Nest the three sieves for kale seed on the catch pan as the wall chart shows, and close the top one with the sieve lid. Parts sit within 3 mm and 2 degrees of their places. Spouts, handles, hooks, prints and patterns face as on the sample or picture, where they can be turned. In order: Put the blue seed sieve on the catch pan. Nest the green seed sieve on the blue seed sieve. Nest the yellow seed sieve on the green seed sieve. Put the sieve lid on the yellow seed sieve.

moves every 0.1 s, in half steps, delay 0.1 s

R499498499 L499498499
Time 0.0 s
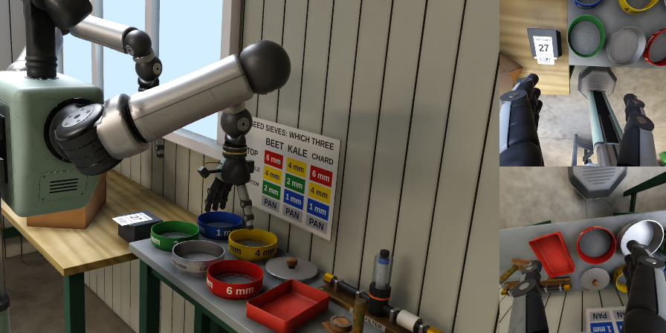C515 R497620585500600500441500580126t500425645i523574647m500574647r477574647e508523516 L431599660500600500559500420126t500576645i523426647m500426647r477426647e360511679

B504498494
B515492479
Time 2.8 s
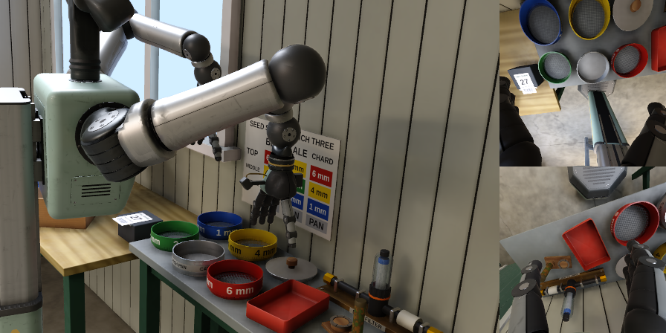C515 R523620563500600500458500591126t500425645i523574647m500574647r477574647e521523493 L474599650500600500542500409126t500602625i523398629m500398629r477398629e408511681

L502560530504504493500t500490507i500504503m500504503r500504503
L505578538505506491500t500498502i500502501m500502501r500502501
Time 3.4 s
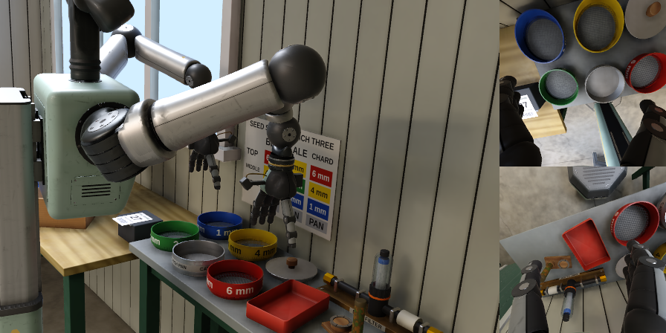C515 R523620563500600500458500591126t500425645i523574647m500574647r477574647e521523493 L476624662509600503536500407126t500592633i523405634m500405634r477405634e408525689

L505590544504508487500e484590532
L507590545505508489500e480590527
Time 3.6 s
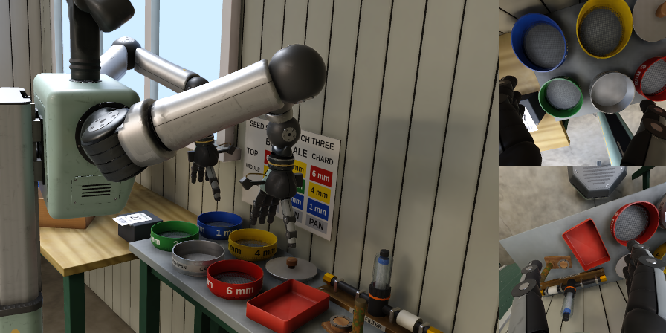C515 R523620563500600500458500591126t500425645i523574647m500574647r477574647e521523493 L477634667514599504533499405126t500596630i523404633m500404633r477404633e406534693

L507588551505508489500t500502499e475584521
L509580558504508487500e471570514
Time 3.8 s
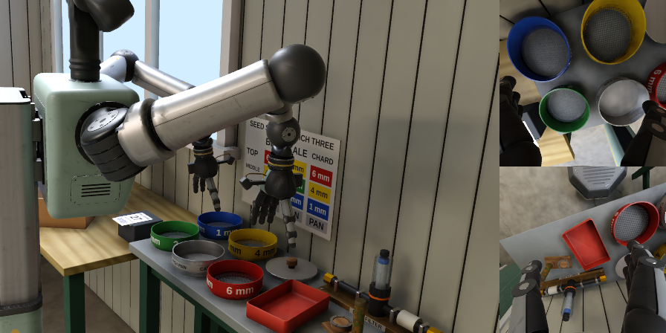C515 R523620563500600500458500591126t500425645i523574647m500574647r477574647e521523493 L478644672518598505529500404126t500597629i523403632m500403632r477403632e404544696

L512564569503506491500
L515554580501504493500
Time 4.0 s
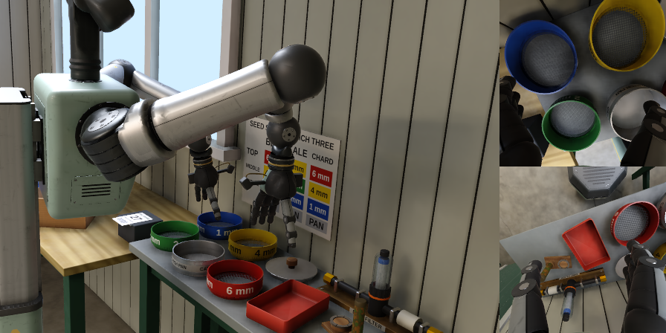C515 R523620563500600500458500591126t500425645i523574647m500574647r477574647e521523493 L480653679521597506527500404126t500598629i523403632m500403632r477403632e401552698

L518536583
L518522583
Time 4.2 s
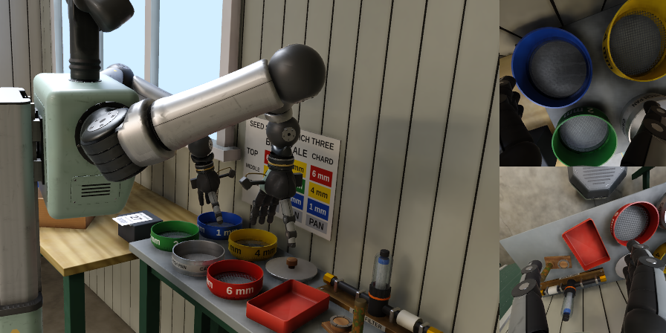C515 R523620563500600500458500591126t500425645i523574647m500574647r477574647e521523493 L482658689523597506525500403126t500598629i523403632m500403632r477403632e400555698

L516510565501500499500
L508504544
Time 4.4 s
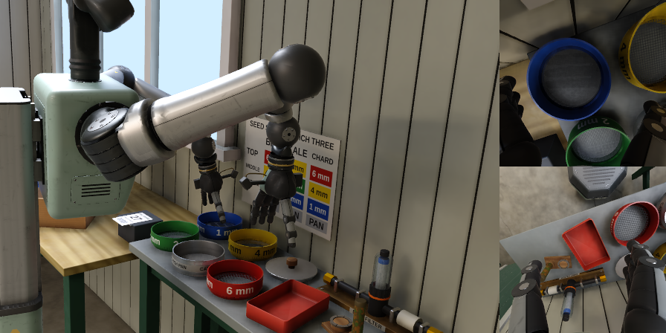C515 R523620563500600500458500591126t500425645i523574647m500574647r477574647e521523493 L484660698524597506525499403126t500598629i523403632m500403632r477403632e400556698

L503500520
hold
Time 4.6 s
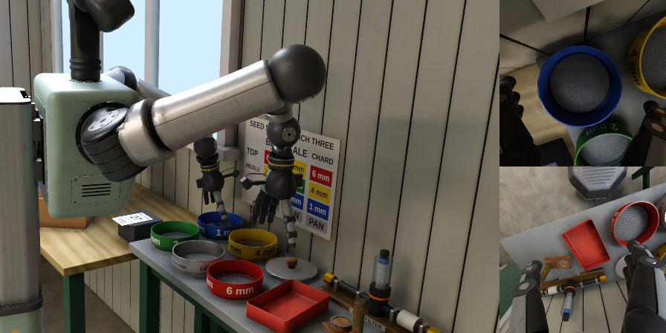C515 R523620563500600500458500591126t500425645i523574647m500574647r477574647e521523493 L485661702524597506525500403126t500598629i523403632m500403632r477403632e401557698

hold
hold
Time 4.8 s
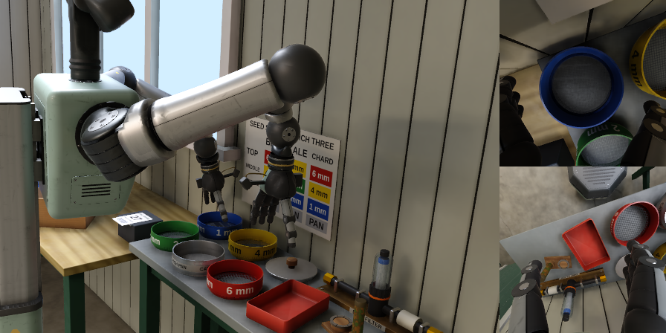C515 R523620563500600500458500591126t500425645i523574647m500574647r477574647e521523493 L485661702524597506525500403126t500598629i523403632m500403632r477403632e401557698

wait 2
L498496496
L500494494
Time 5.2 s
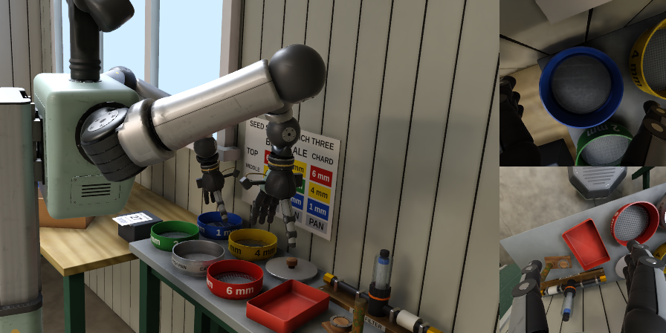C515 R523620563500600500458500591126t500425645i523574647m500574647r477574647e521523493 L485661702524597506525500403126t500598629i523403632m500403632r477403632e401557698

hold
hold
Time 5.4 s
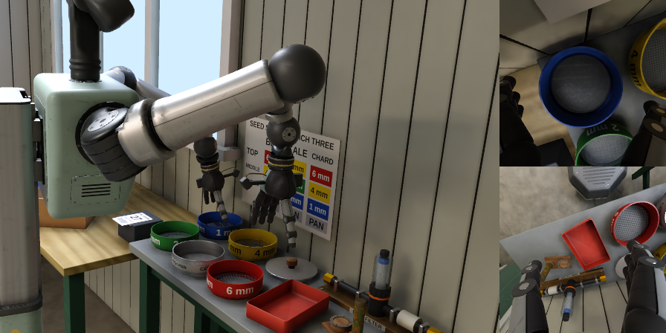C515 R523620563500600500458500591126t500425645i523574647m500574647r477574647e521523493 L485661702524597506525500403126t500598629i523403632m500403632r477403632e401557698

hold
L499514499
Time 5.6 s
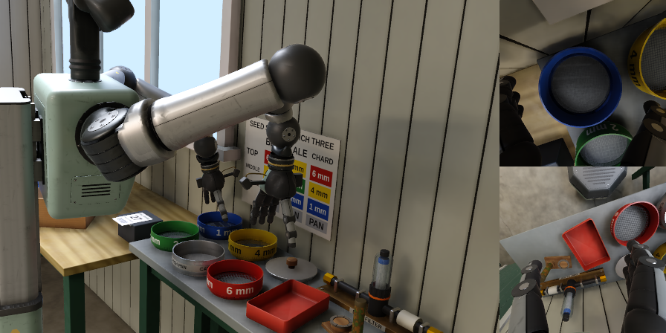C515 R523620563500600500458500591126t500425645i523574647m500574647r477574647e521523493 L485660702524597506525500403126t500598629i523403632m500403632r477403632e401557698

L499530501t500498502i500502501m500502501r500502501
L499534501t500494505i500506504m500506504r500506504
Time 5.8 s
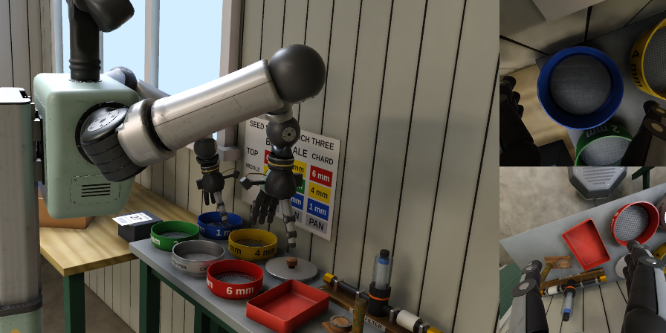C515 R523620563500600500458500591126t500425645i523574647m500574647r477574647e521523493 L485663702524597506525500403126t500598629i523403632m500403632r477403632e401557698

L501532499t500491507i500509506m500509506r500509506
L499526499t500489509i500511508m500511508r500511508
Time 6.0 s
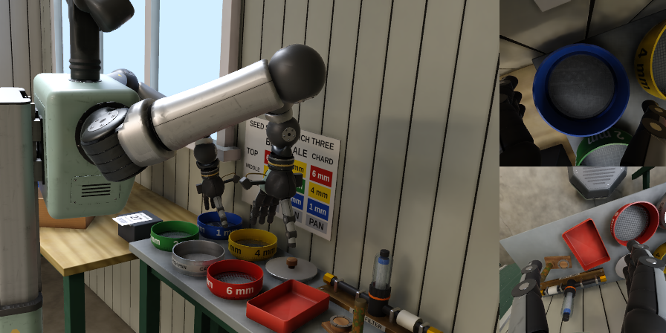C515 R523620563500600500458500591126t500425645i523574647m500574647r477574647e521523493 L485667702524597506525500403126t500596631i523406634m500406634r477406634e403559698

L497518497t500488509i500510507m500510507r500510507
L497508497t500487508i500510506m500510506r500510506
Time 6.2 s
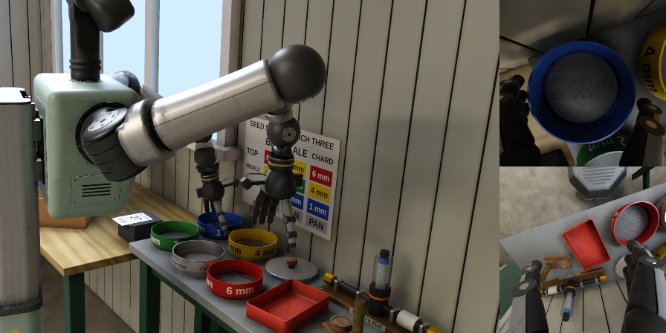C515 R523620563500600500458500591126t500425645i523574647m500574647r477574647e521523493 L485670702524597506525500403126t500590636i523413639m500413639r477413639e404560698

Lt500487508i500511506m500502501r500511506
Lt500496502i500501501m500503502r500502501
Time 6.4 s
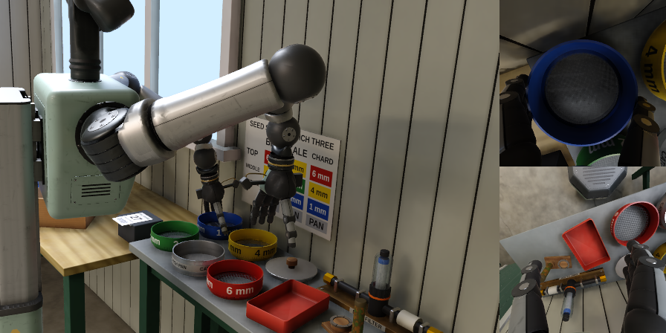C515 R523620563500600500458500591126t500425645i523574647m500574647r477574647e521523493 L485670702524597506525500403126t500586639i523417642m500414640r477417641e404561698

Lt500491504i500503501m500506503r500503501
L499502499t500484507i500507503m500511505r500507503
Lt500480508i500511504m500514506r500511504
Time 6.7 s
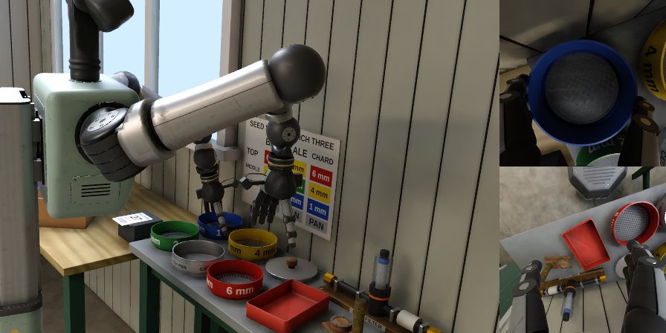C515 R523620563500600500458500591126t500425645i523574647m500574647r477574647e521523493 L485670702524597506525500403126t500586639i523417642m500414640r477416641e404561698

L497500497t500481508
L497492497r500509504
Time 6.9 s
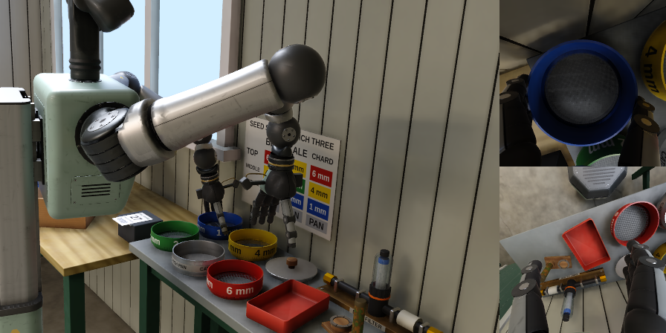C515 R523620563500600500458500591126t500425645i523574647m500574647r477574647e521523493 L485670702524597506525500403126t500584640i523418642m500415640r477419642e404561698

L498478496r500507504
L501456490500498500500
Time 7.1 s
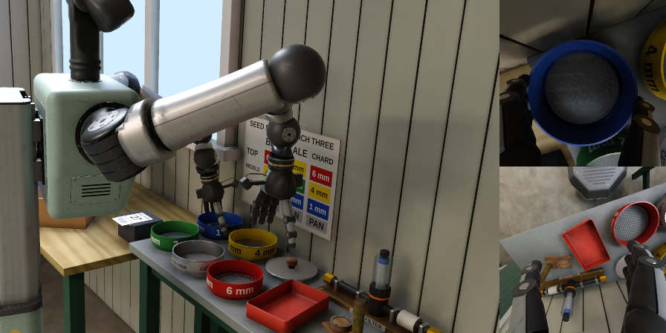C515 R523620563500600500458500591126t500425645i523574647m500574647r477574647e521523493 L485670702524597506525500403126t500584640i523418642m500415640r477419642e404561698

L499438477500496500500
L496426455501492499500e493470499
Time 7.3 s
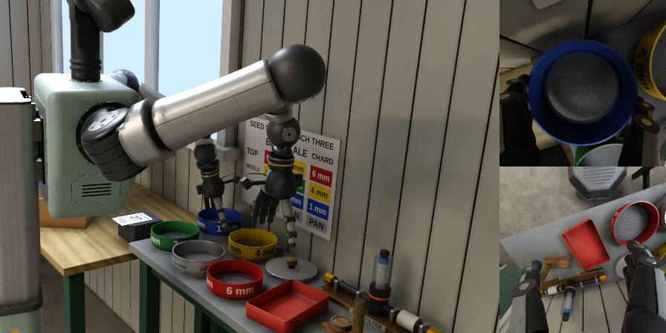C515 R523620563500600500458500591126t500425645i523574647m500574647r477574647e521523493 L485665701524597506526500404126t500584640i523418642m500415640r477418642e403559698

L492426432500490500500
L489448415500490500500
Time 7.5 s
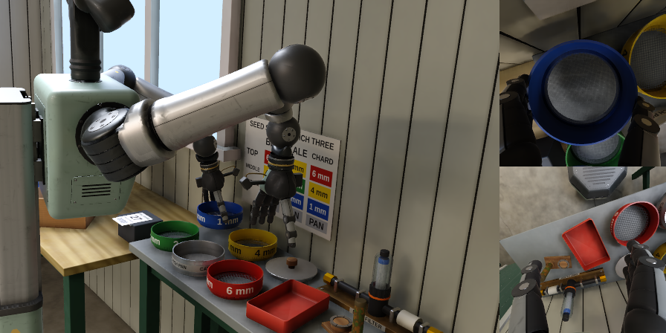C515 R523620563500600500458500591126t500425645i523574647m500574647r477574647e521523493 L485657695524597507530500404126t500584640i523418642m500415640r477418642e401556698

L486470404500490500500
L483486401501490501500
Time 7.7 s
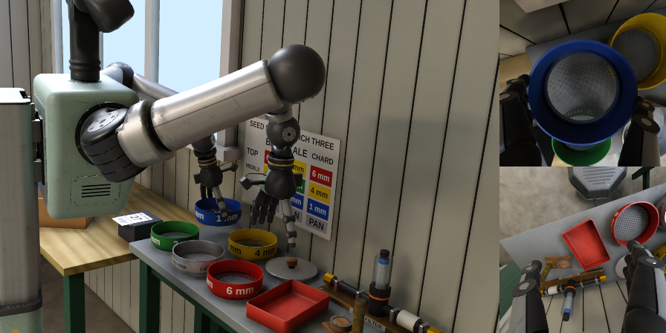C515 R523620563500600500458500591126t500425645i523574647m500574647r477574647e521523493 L483652686524597508533500406126t500584640i523418642m500415640r477418642e400554698

L482490397500490500500
L479494397499492501500e549490492
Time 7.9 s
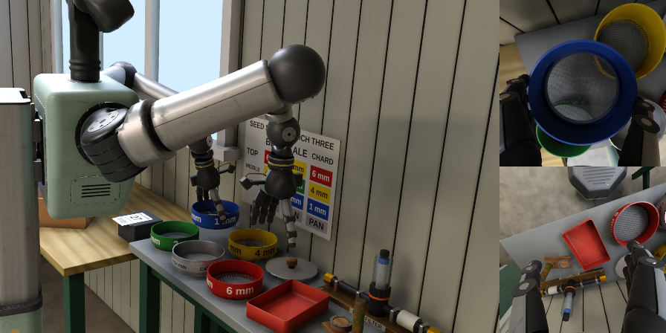C515 R523620563500600500458500591126t500425645i523574647m500574647r477574647e521523493 L481651675523597510537501407126t500584640i523418642m500415640r477418642e403553698

L479494397499492501500e562484487
L479492397500490500500
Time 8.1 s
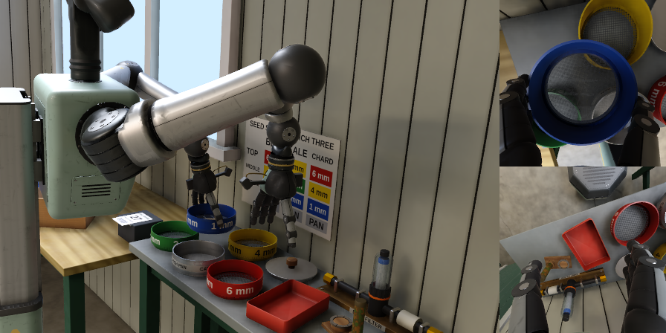C515 R523620563500600500458500591126t500425645i523574647m500574647r477574647e521523493 L480651667523597510539500408126t500584640i523418642m500415640r477418642e407552697

L477494399500490500500
L480494404500490500500
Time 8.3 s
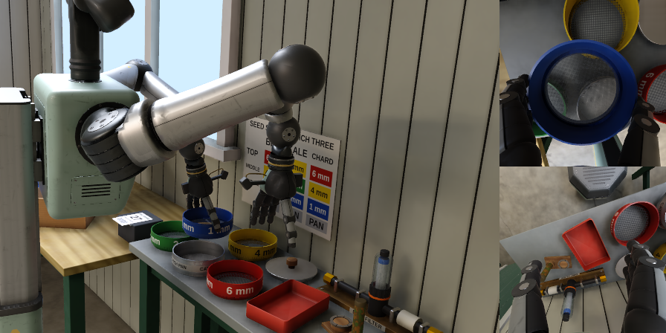C515 R523620563500600500458500591126t500425645i523574647m500574647r477574647e521523493 L477650653522597511544500410126t500584640i523418642m500415640r477418642e415550695

L482496411500490500500
L485502431500492500500
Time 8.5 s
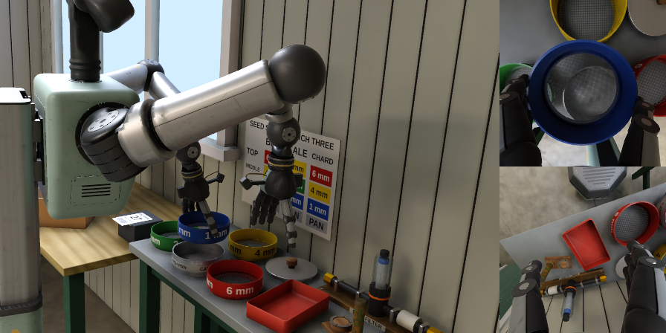C515 R523620563500600500458500591126t500425645i523574647m500574647r477574647e521523493 L475650643522597512547501412126t500584640i523418642m500415640r477418642e424550692

L490508455
L494506478
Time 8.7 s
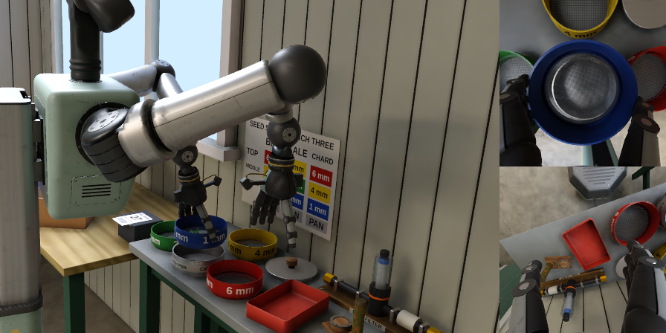C515 R524620563500600500458500591126t500425645i523574647m500574647r477574647e521523493 L473651636522597513549501413126t500584640i523418642m500415640r477418642e433549688

hold
hold
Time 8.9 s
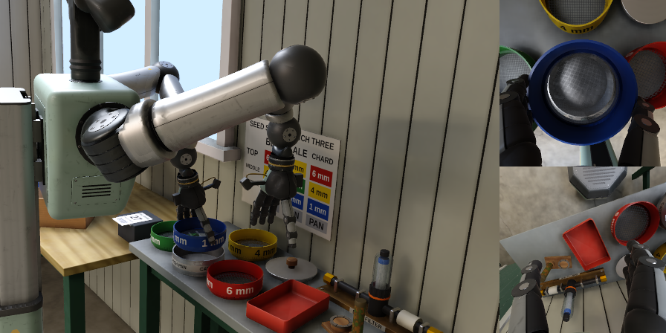C515 R524620563500600500458500591126t500425645i523574647m500574647r477574647e521523493 L473652634521597513549501413126t500584640i523418642m500415640r477418642e436550687

hold
hold
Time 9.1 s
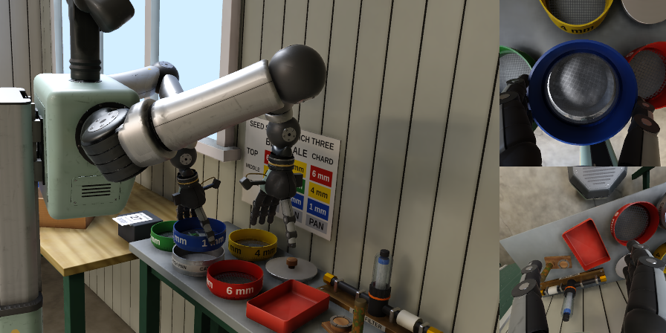C515 R523620563500600500458500591126t500425645i523574647m500574647r477574647e521523493 L473652635521597513549500413126t500584640i523418642m500415640r477418642e436550687

hold
L497512500499500501500
L496526502t500482508m500513506r500508503
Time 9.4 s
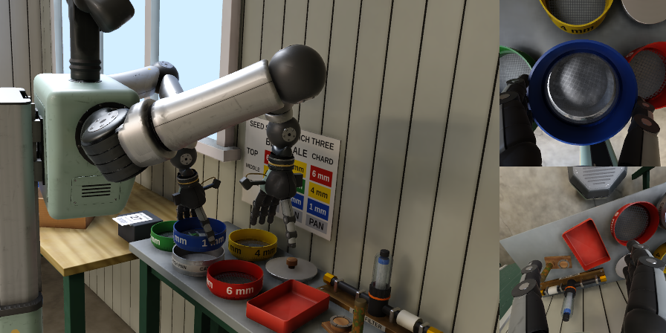C515 R523620563500600500458500591126t500425645i523574647m500574647r477574647e521523493 L473652635521597513549500413126t500584640i523418642m500415640r477418642e436550687

L496528499499500501500
L497520500e504510498
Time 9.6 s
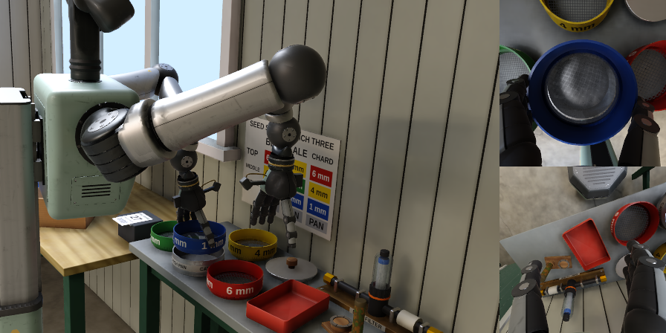C515 R523620563500600500458500591126t500425645i523574647m500574647r477574647e521523493 L473655635521597512549500413126t500584640i523418642m500415640r477418642e435553687

L499514499
L497512497
